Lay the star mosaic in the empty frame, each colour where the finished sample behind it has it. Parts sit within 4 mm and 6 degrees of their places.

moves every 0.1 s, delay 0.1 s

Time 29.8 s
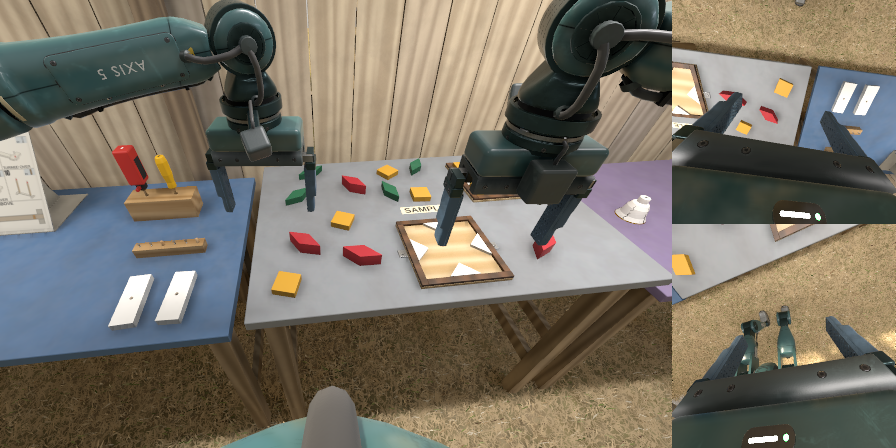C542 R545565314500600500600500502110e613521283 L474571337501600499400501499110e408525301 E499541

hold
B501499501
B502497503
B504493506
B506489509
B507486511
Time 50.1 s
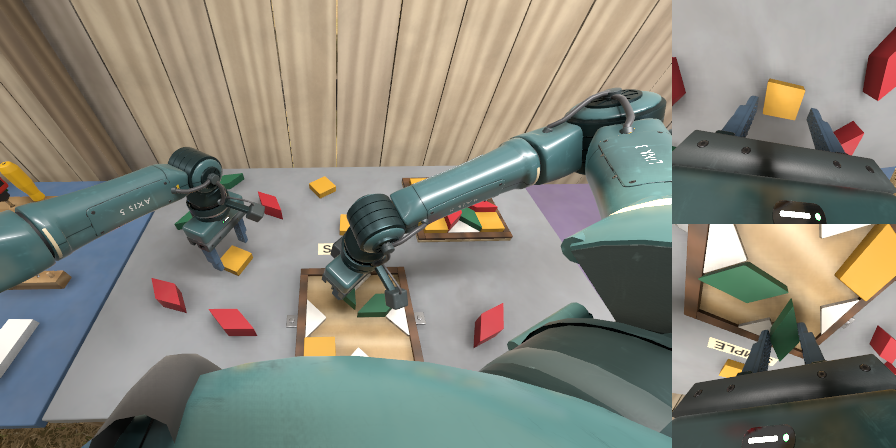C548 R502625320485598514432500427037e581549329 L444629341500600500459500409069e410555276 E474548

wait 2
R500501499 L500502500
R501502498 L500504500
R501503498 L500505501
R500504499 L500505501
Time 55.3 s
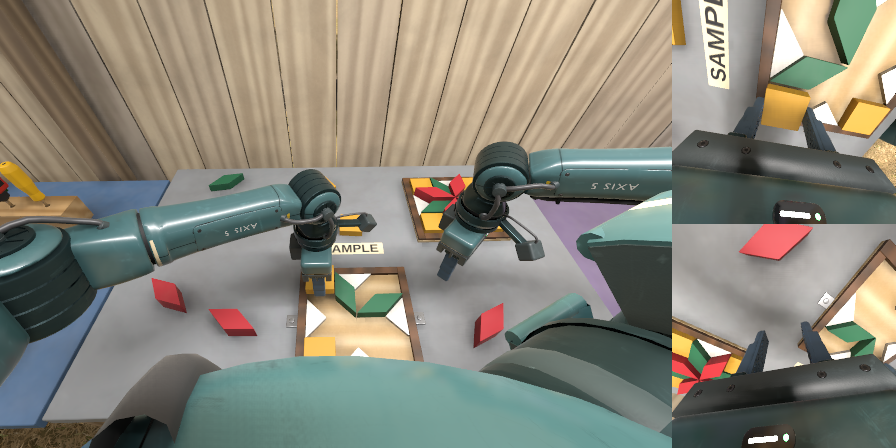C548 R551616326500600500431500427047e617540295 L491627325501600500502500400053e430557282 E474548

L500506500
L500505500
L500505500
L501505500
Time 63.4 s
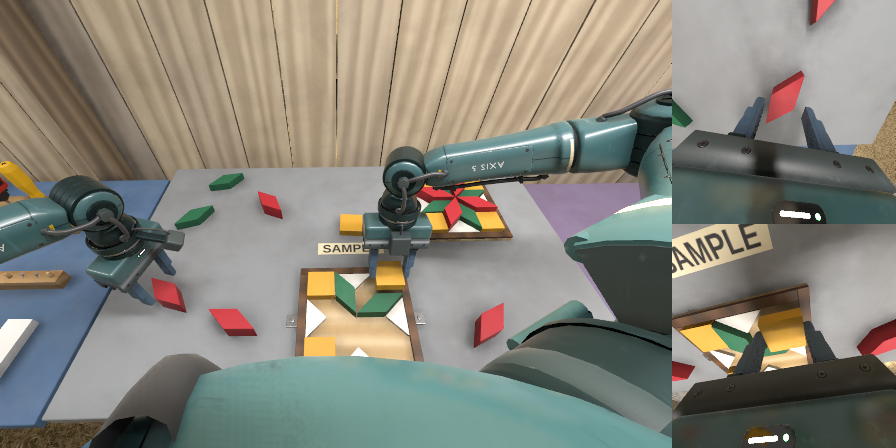C549 R523625327499598479600501503053e593546322 L416625319499600500476500403053e383550254 E474548

hold
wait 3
R500501500500500499500 L500501500
R500502500 L500503501
R500504500 L500505501
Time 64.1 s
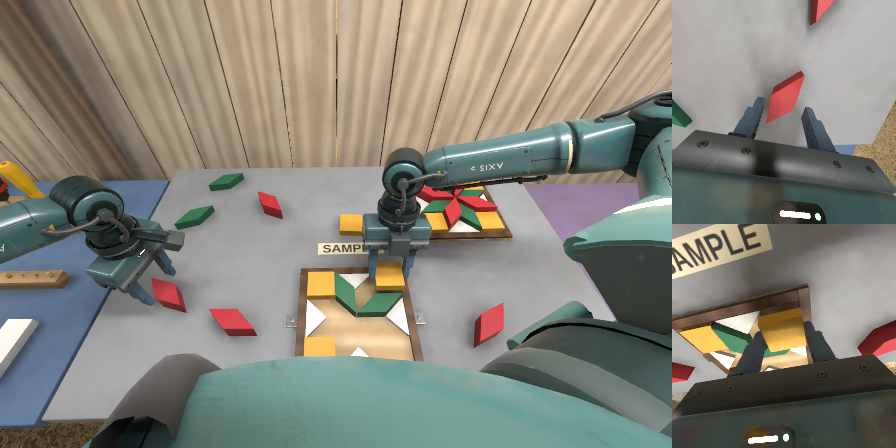C548 R523625327500598479600501503053e593546322 L416625319499600500476500403053e383550254 E474548

R500505500 L501505501
R500505500 L500505500
R500505500 L500505500
R500506500 L499505500
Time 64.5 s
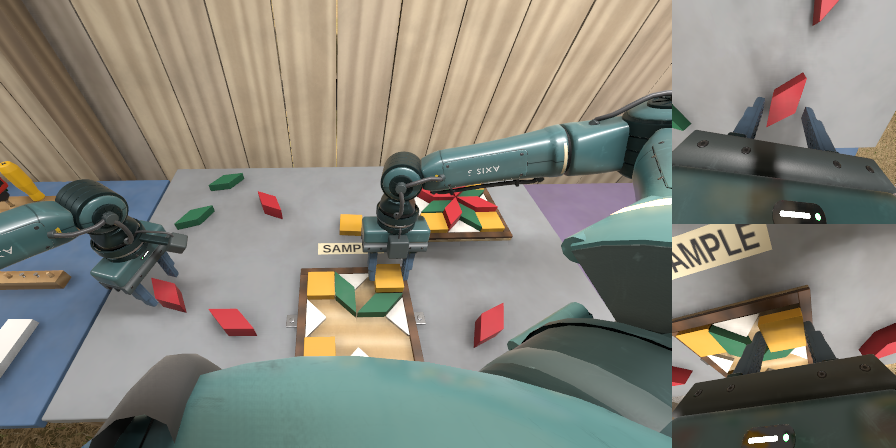C548 R523627327500598479600500503053e592547323 L417627319499600501475500403053e384552254 E474548

R500506499 L500505501
R500505499 L500505500
R500505499 L500505500
R500505500 L500505500
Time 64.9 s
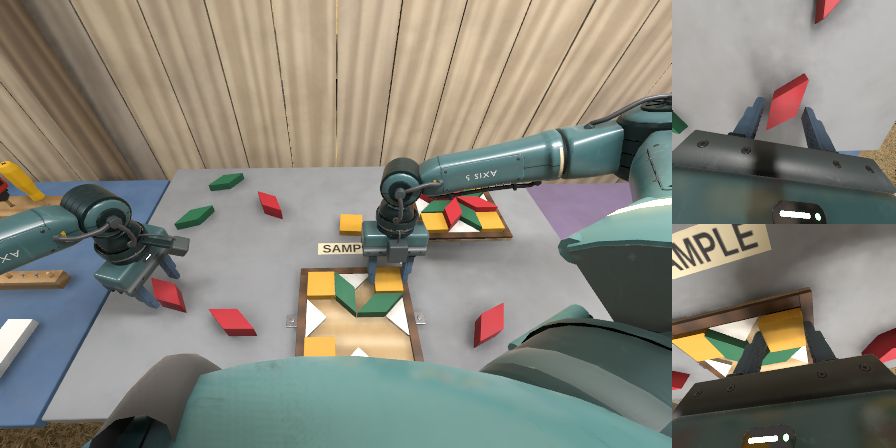C548 R523630326500598479600500503053e592548323 L417629319499600500476500403053e384553255 E474548

R500505501 L500505500
R500504501 L500504500500501500460
R500503501 L500502501499501500460
R500502501500500499510 L500501501500500500460
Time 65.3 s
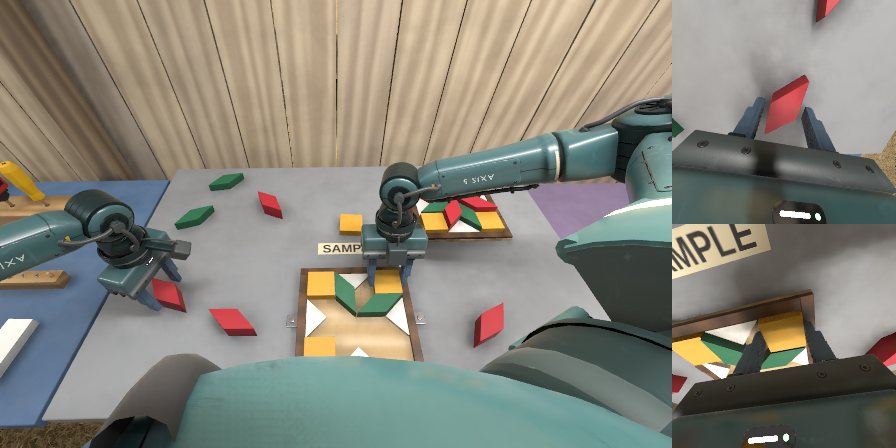C548 R523632326500598479600500503053e591548323 L416631319500600500475500403053e384554255 E474548

L500501500500500500460
R500500500 L500500500500500500490
L500501500500500500490
L500500500500500500490
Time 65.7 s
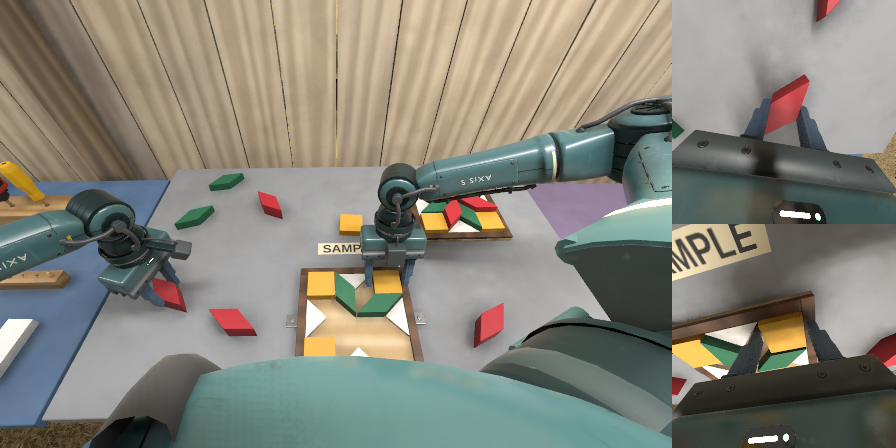C548 R523632326501598479600500503063e591549323 L416631319500600500475500403037e385554255 E474548

hold
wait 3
R500490500 L501491500
R502479500501501500500 L503481500500501500500
R511470500503504500500 L513472500500506500500
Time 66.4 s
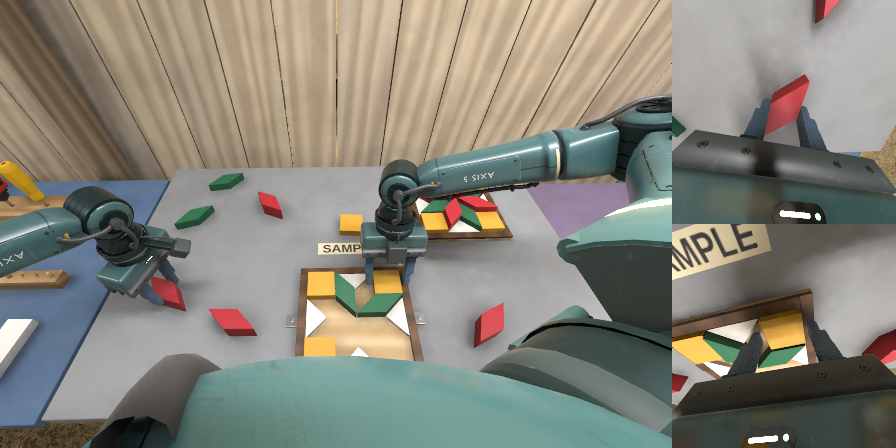C549 R523629326501598479600500503063e591548323 L417629319500600500475500403037e385553255 E474548

R522467501504508500500 L525469499500512500500
R540474503505513500500 L541475501500518500500
R555485504507516500500 L555486501500522500500
R562494504508516499500 L561494501500524500500
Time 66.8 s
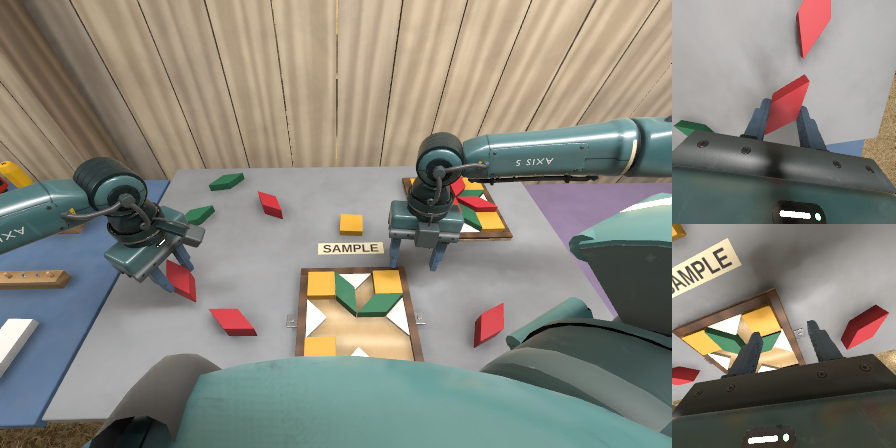C548 R537617328498599487599500487063e604543313 L431618320500600500455500411037e386548258 E474548

R563499504507516498500 L562498501500525500500
R556500504506515498500 L560500501500525500500
R548500503505512498500e518495458 L561501501500524500500
R535501502503507498500e511499471 L562501501500524500500
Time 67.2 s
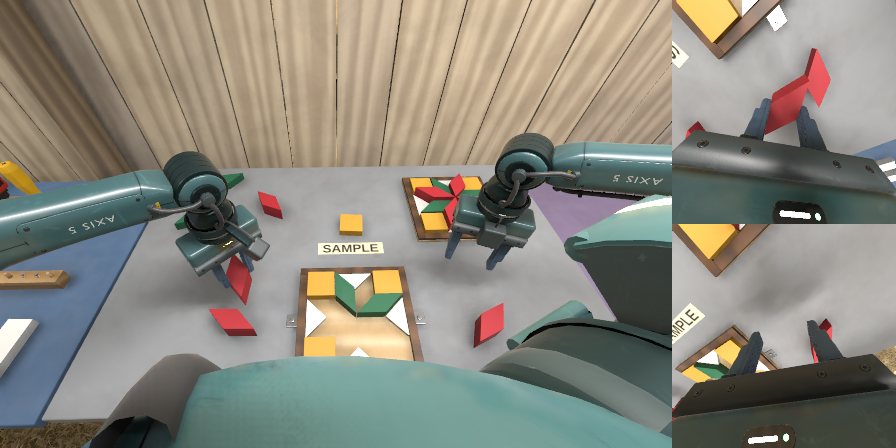C548 R563616330498600498594501465063e620539289 L458616320500600501424500434037e399548270 E474548

R522501501501503499500 L562500501500524500500
R511500501501501499500 L561500501500524499500
L560501501500524499500
L560501501500524499500
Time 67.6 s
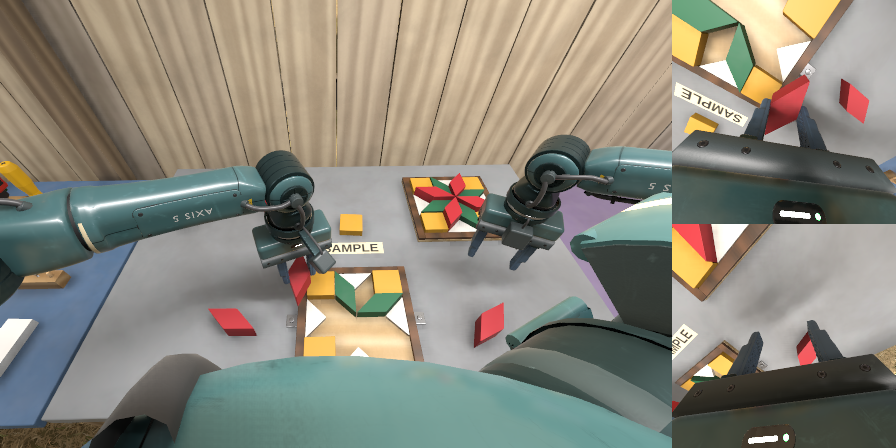C548 R571616330500600500592500460063e623538279 L486616320500600500406500467037e419549281 E474548

L558501501500522500500
L549503501501516500500
L537506501501510499500e534509500
L522510501501505499500e520528494
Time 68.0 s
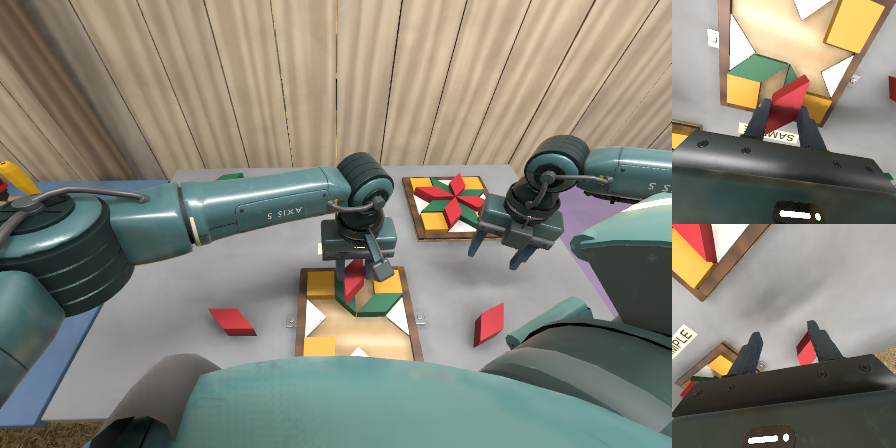C548 R571616330500600500592500460063e622538279 L509618321500600501400501495037e441550285 E474548

L508512500e510540490
L501509500e503530491
L499504500e502514496
L499501500e501503500
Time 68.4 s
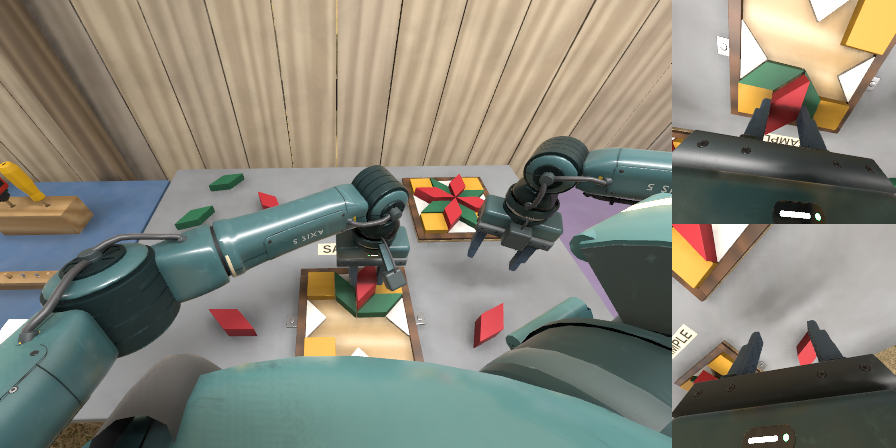C548 R571616330500600500592500460063e623538280 L513622321501600501400501498037e448563282 E474548

Le500498501
hold
L500501500
hold
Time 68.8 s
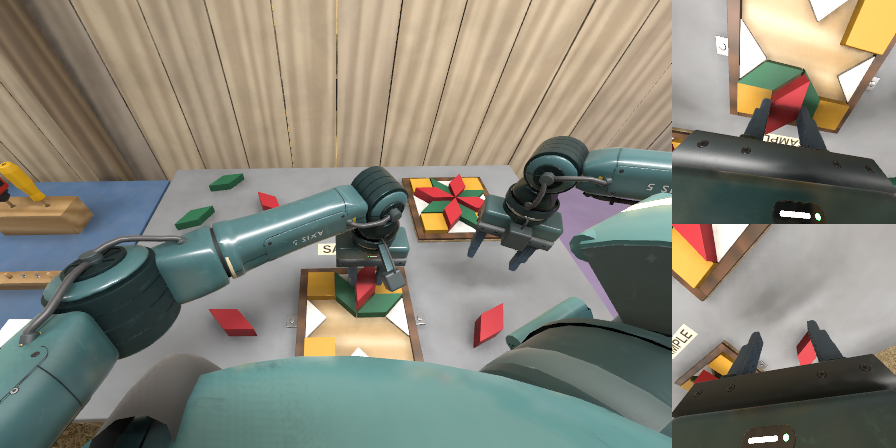C548 R571616330500600500592500460063e623538280 L513622321501600501400501498037e448564282 E474548

hold
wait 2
Le502505499
L499500500499499500500
hold
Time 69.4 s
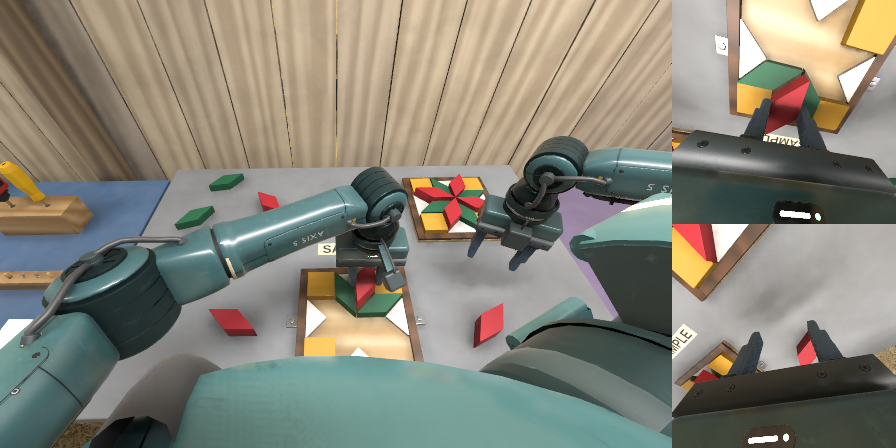C548 R571616330500600500592500460063e623538280 L513622321501600501400501498037e448565282 E474548

hold
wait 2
L500499500
hold
L501499500
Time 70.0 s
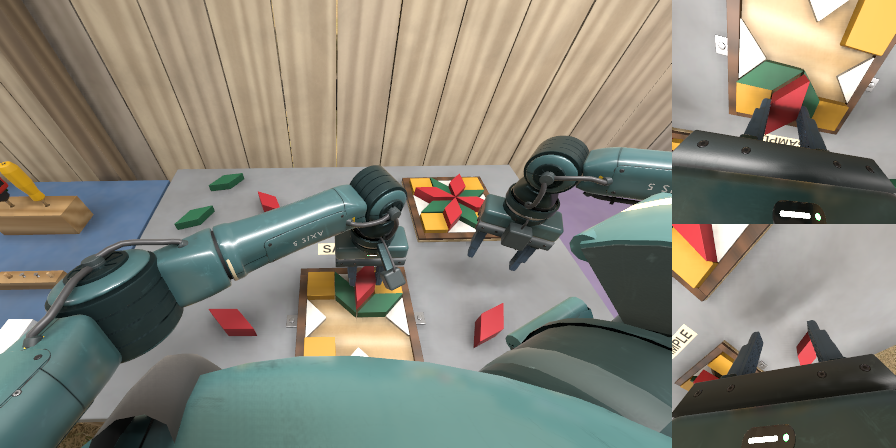C548 R571616330500600500592500460063e623538279 L513622321501600500400501497037e448565281 E474548

L500499500
L500499500
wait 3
L500501500
L500502500500501501500
L500504500e502504498
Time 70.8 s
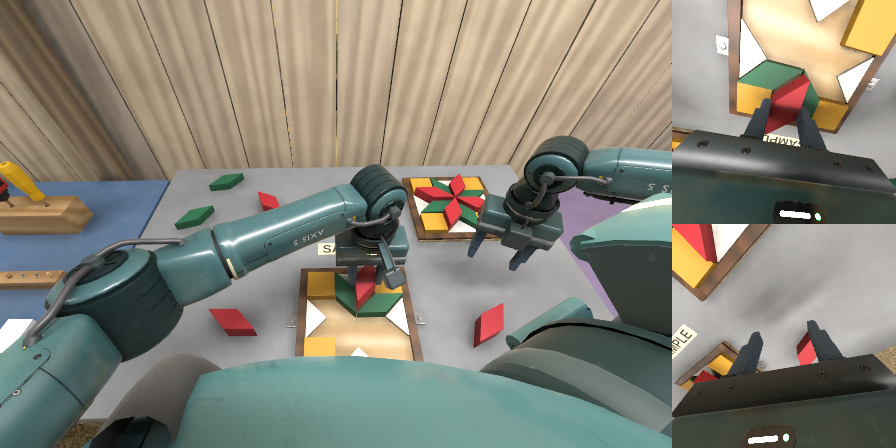C548 R571616330500600500592500460063e623538280 L513622321501600500400501497037e448565281 E474548

L500504500e500506497
L500504500
L500503500
hold
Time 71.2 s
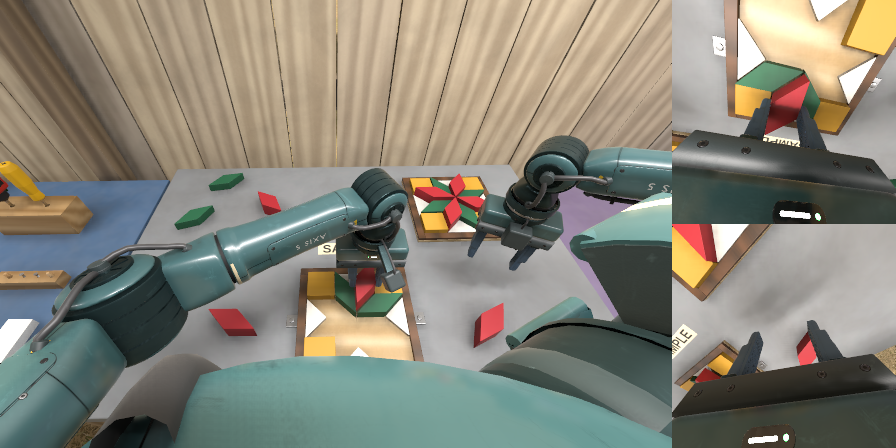C548 R571616330500600500592500460063e623538279 L513624321500600500400500498037e449567281 E474548

hold
L499498500
L499496500
L500496500
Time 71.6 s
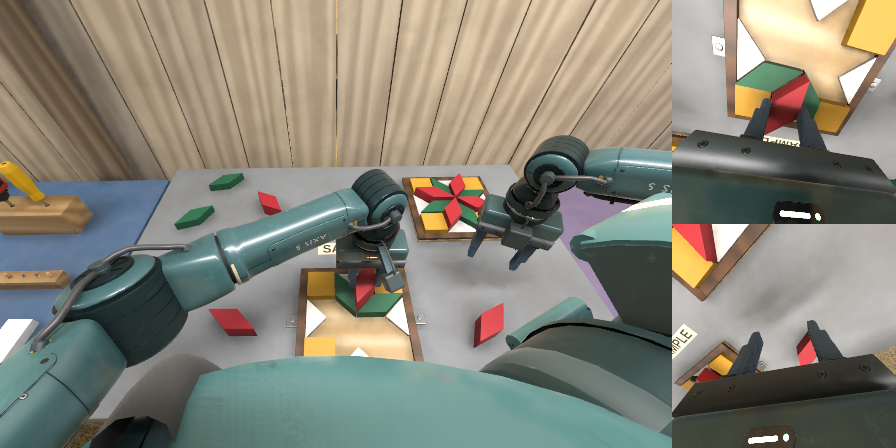C548 R571616330500600500592500460063e623538279 L513623321500600500400500498037e449567281 E474548

L500496500
hold
L500499500
hold
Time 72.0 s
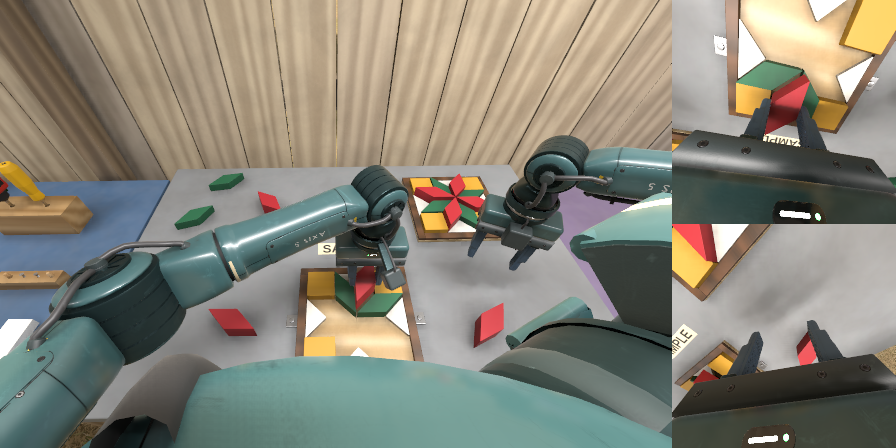C548 R571616330500600500592500460063e623538279 L513622321500600500400500498037e448566281 E474548

hold
L501500500
L502500499501500499500
L502502499
L500504500
L500505500
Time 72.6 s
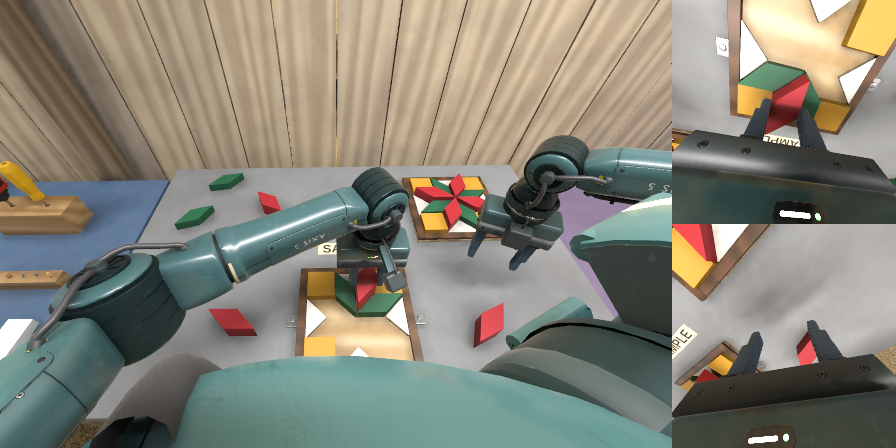C548 R571616330500600500592500460063e623538279 L513623321501600501400501498037e448566281 E474548

L500505500
L500505499
L500505499
L500505499
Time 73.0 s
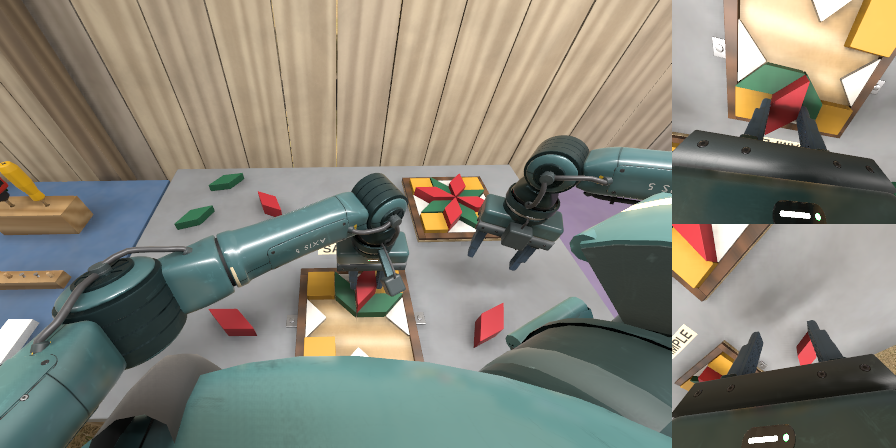C548 R571616330500600500592500460063e623538279 L513625320501600501400501498037e448567281 E474548

L500506499
L500506500
L500505501
L500504500
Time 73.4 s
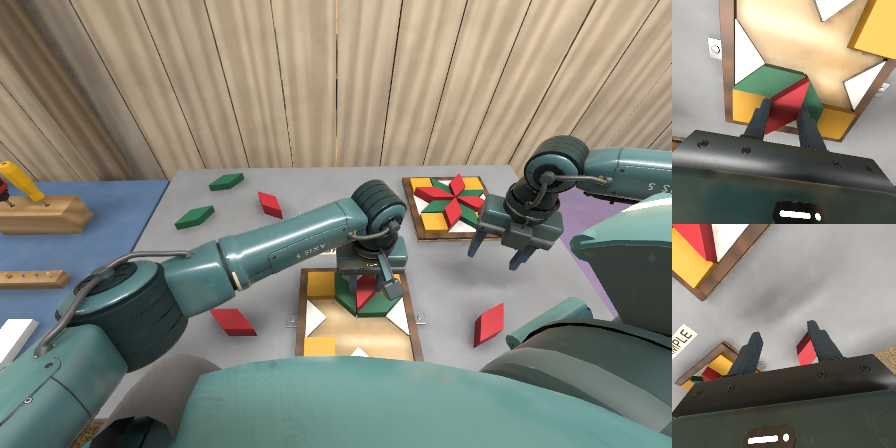C548 R571616330500600500592500460063e623538279 L513627320501600501400501498037e448568280 E474548

hold
L500501500500500500510
hold
hold
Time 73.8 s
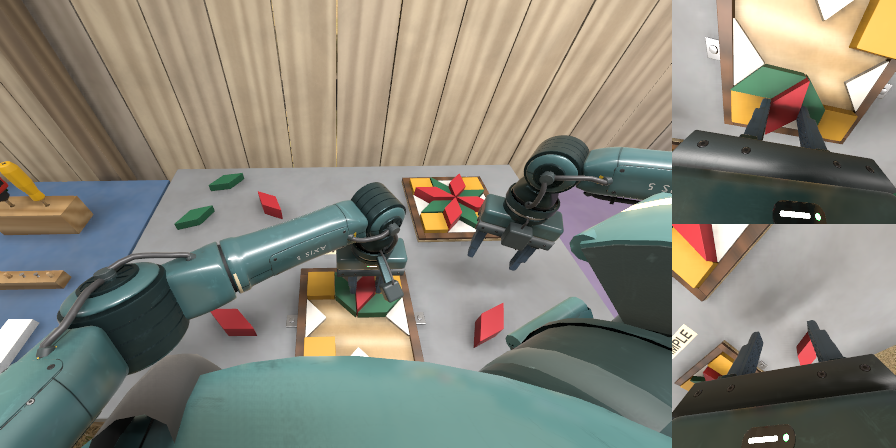C548 R571616330500600500592500460063e623538279 L513628320501600501400501498042e449569280 E474548

hold
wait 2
L500491500
L499482499
L492476495
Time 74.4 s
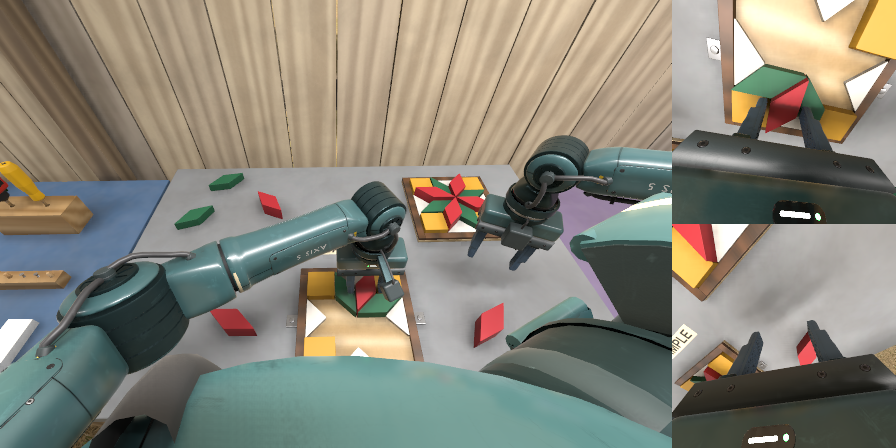C548 R571616330500600500592500460063e623538279 L513627320501600501400501498047e448568280 E474548

L483474490
L469480483
L460489477499500501500e455505493
L459495476e457508489
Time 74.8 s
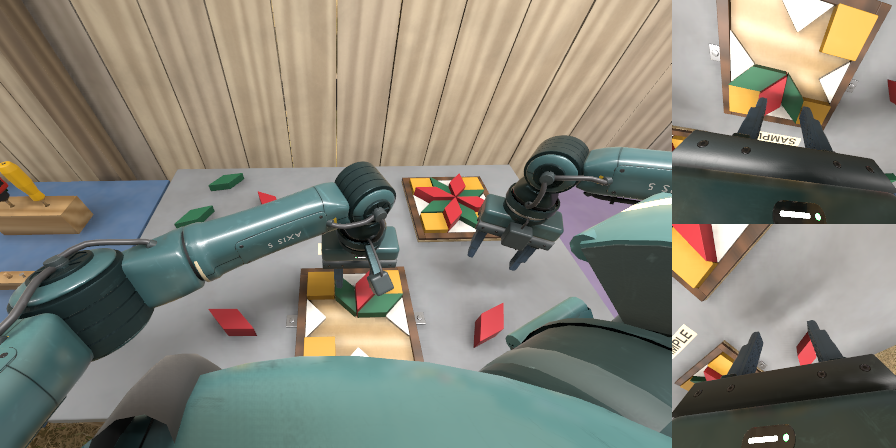C548 R571616330500600500592500460063e622538279 L506617316501600502400501498047e437565281 E474548

L465499478
L475501484
L484501490
L492501496
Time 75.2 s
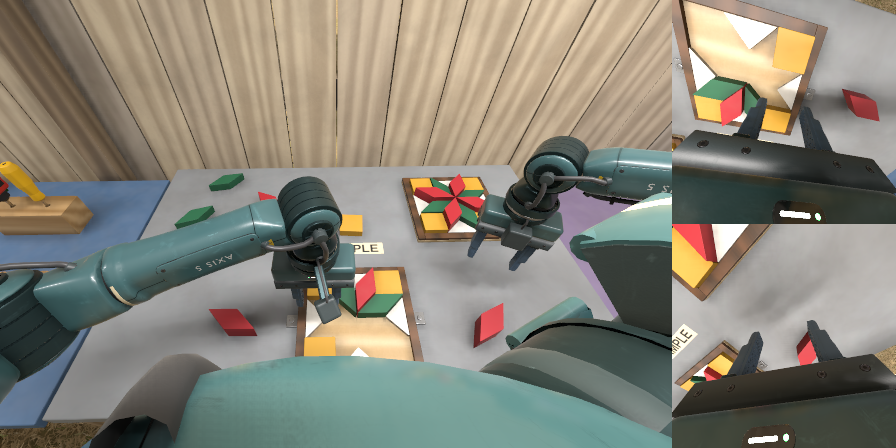C548 R571616330500600500592500460063e623538280 L491616307501600501400501498047e421568276 E474548

hold
hold
hold
B500502496
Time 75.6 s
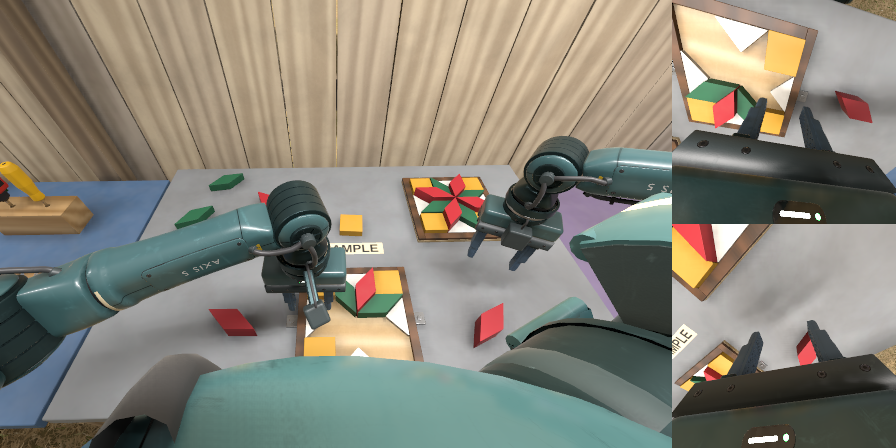C548 R571616330500600500592500460063e623538280 L488616306501600501400501498047e419568276 E474548

B501507486
B502515472
B503522459
B504527449
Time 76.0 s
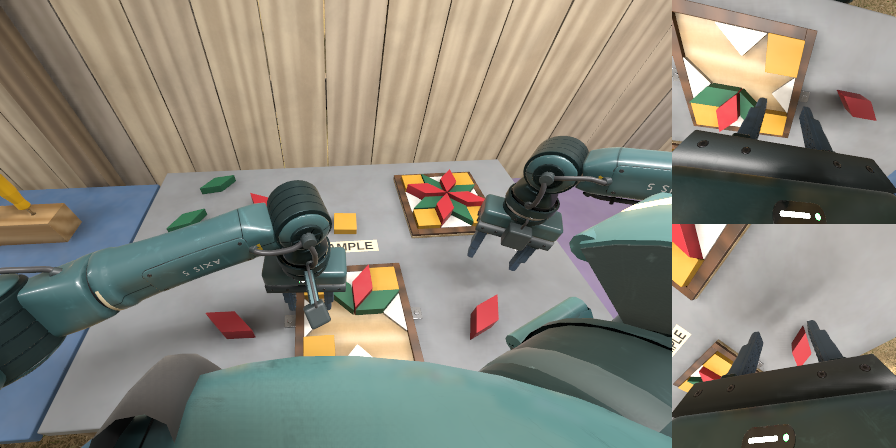C549 R571616330500600500592500460063e623538282 L488616306500600500400500498047e419568275 E474548

B505530443
B505531440
B505530441
B504527447
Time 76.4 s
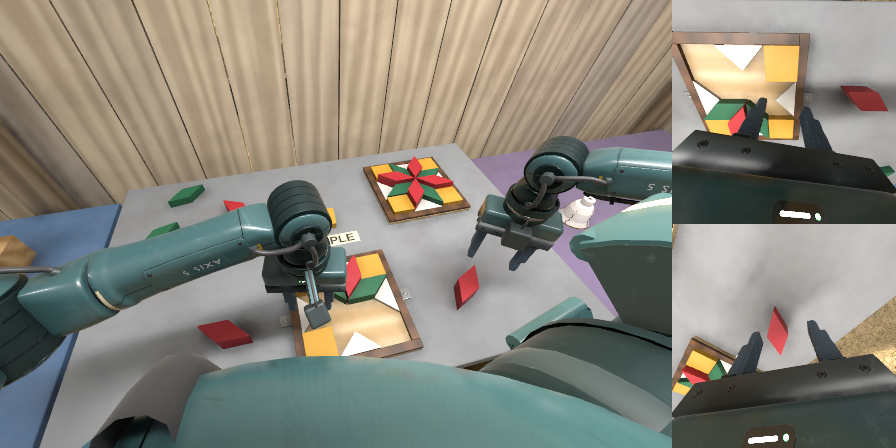C548 R571616330500600500592500460063e623538283 L489616306500600500400500498047e420568274 E474548

B503522456
B502516469
B501509483
B501503494
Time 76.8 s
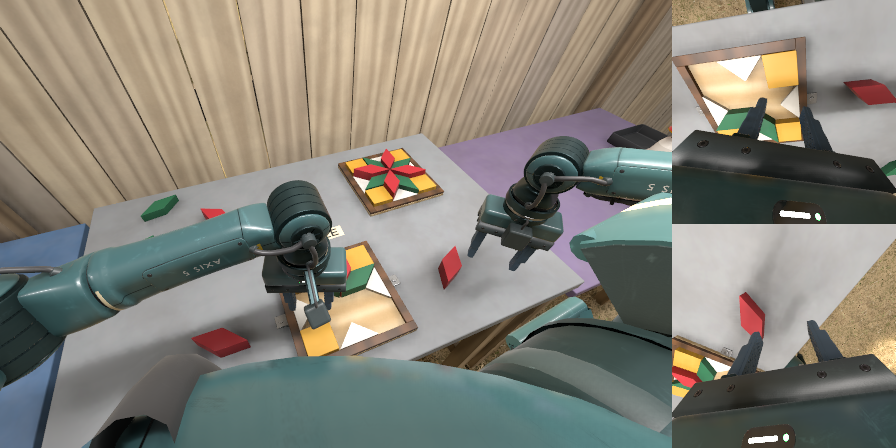C548 R571616330500600501592500460063e623538281 L489616306500600501400500498047e420568276 E474548

hold
B500500498
B500502496
B500503494
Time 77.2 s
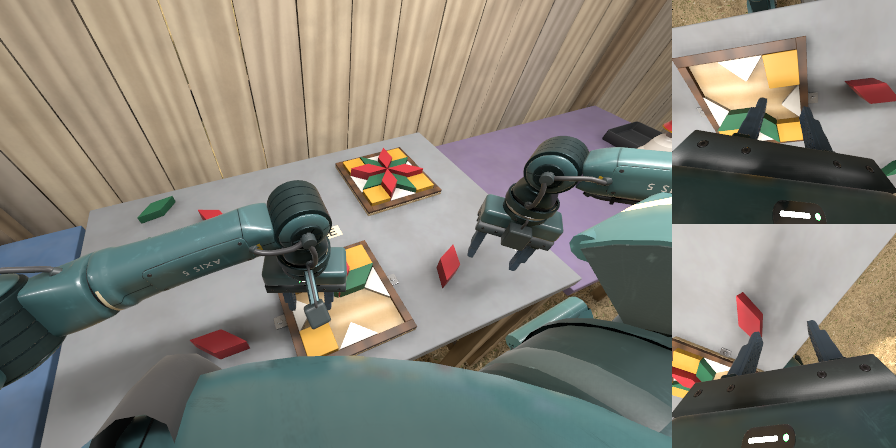C549 R571616330500600500592500460063e622538280 L488616306500600500400500498047e419568275 E474548

B500504493
L500500500 B500505491
B501506490
B501506489
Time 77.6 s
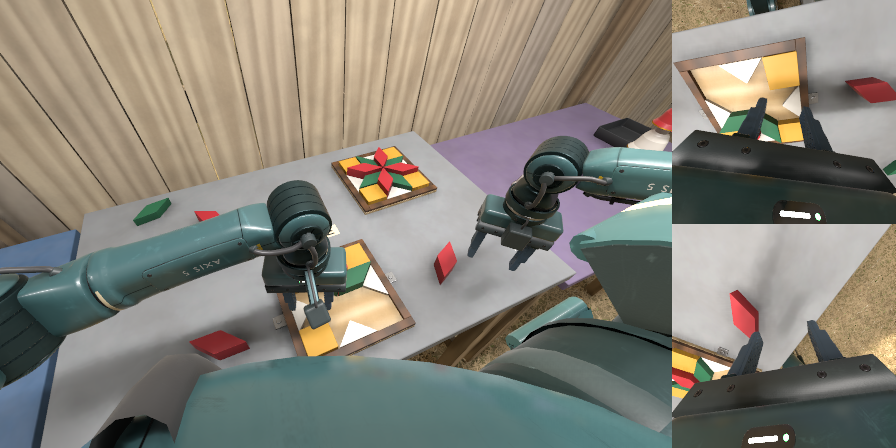C548 R571616330500600500592500460063e623538280 L488616306500600500400500498047e419568275 E474548

B501506488
B501507487
B501507486
B501508485
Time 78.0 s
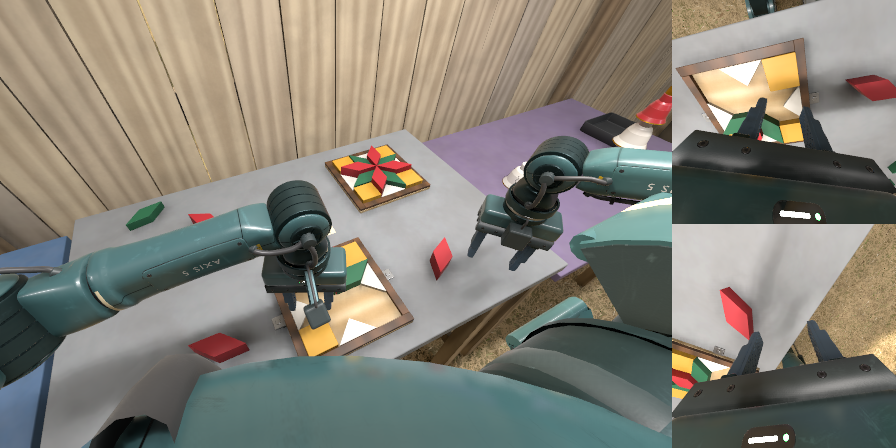C548 R571616330500600500592500460063e622538280 L488616306500600500400500498047e419568275 E474548

B501508484
B501508484
B501509483
B501509483
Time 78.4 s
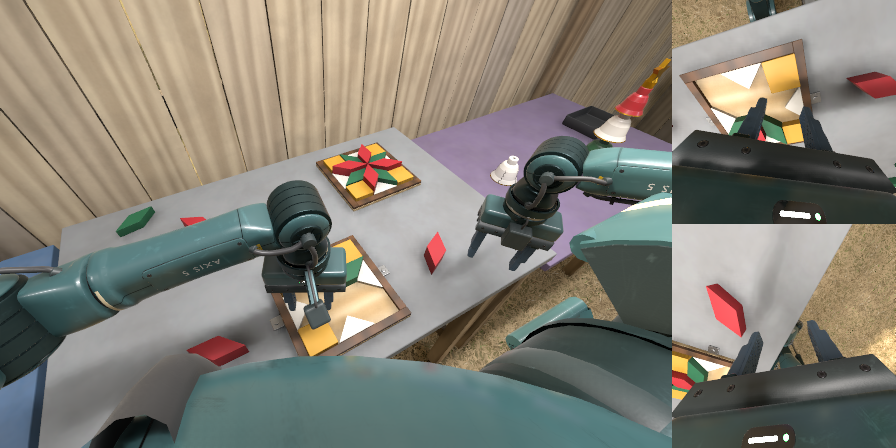C548 R571616330500600500592500460063e623538280 L488616306500600500400500498047e419568275 E474548

B501509483
B501509483
B501509483
B501509483
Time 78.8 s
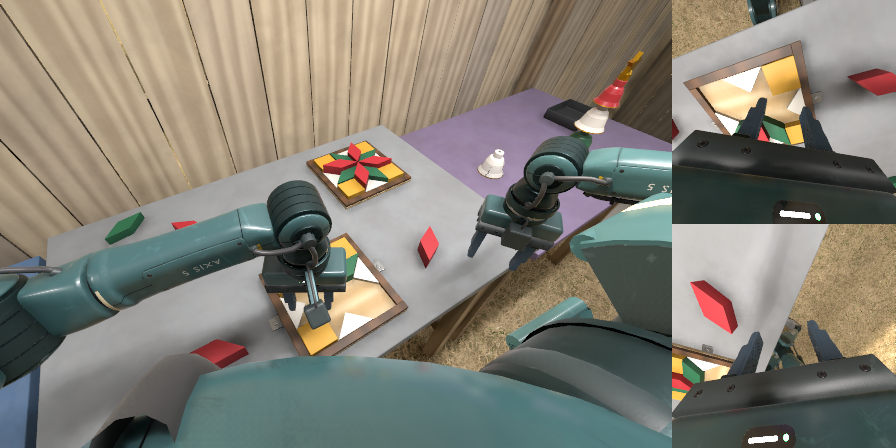C548 R571616330500600500592500460063e623538280 L488616306500600500400500498047e419568275 E474548

B501508483
B501508484
B501508485
B501508485
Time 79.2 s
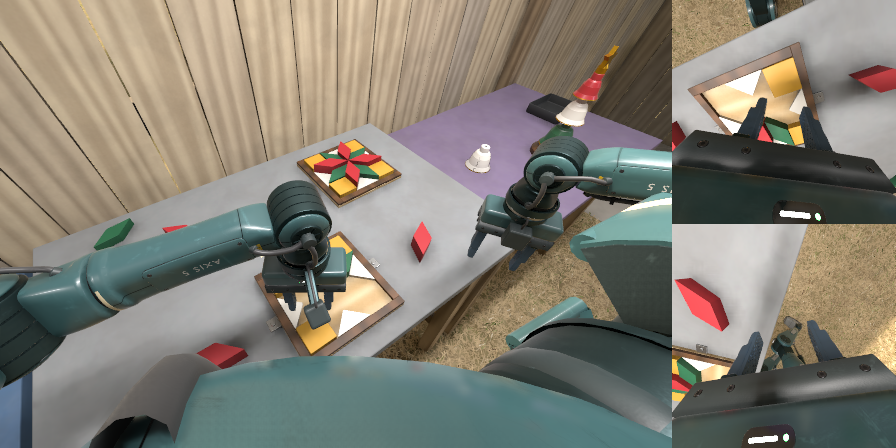C548 R571616330500600500592500460063e623538280 L488616306500600500400500498047e419568275 E474548

B501507486
B501507487
B500506488
B500506489
